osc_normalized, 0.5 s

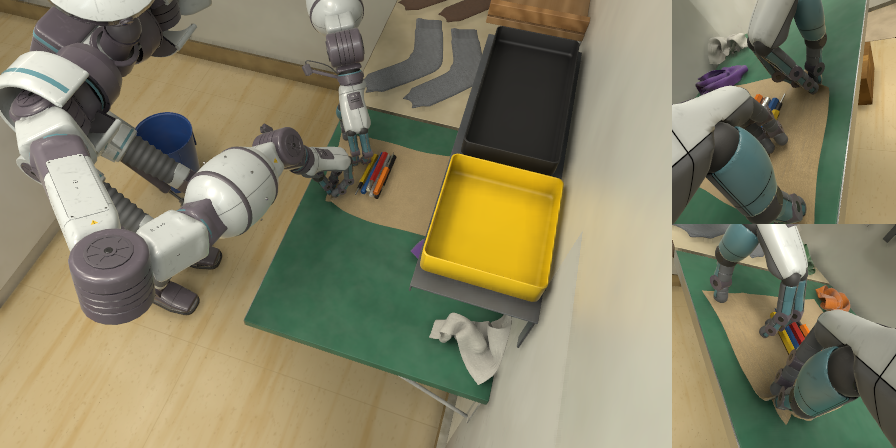R 634 -1 825, 4 4 -100, 74 67 5, 0, tips 18 51 154, 30 61 154, 4 59 153. L 639 142 820, 1 -1 -100, -61 79 -1, 71, tips 21 -14 153, 30 -104 155, 5 -104 154. Base. Camera 931 -805 1918, -19 53 -83, 95 32 -1

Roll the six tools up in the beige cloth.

[0.000, 0.000, 0.000, 0.000, 0.000, 0.000, 1.00, 0.000, 0.000, 0.000, 0.000, 0.000, 0.000, 0.000, 0.000, 0.000, 0.001, -0.002, -0.020, 0.000, 0.000, 0.000, -0.40, 0.005, 0.007, 0.002, 0.000, 0.000, 0.000, 0.006, -0.001, -0.001, 0.000, 0.000, 0.000]
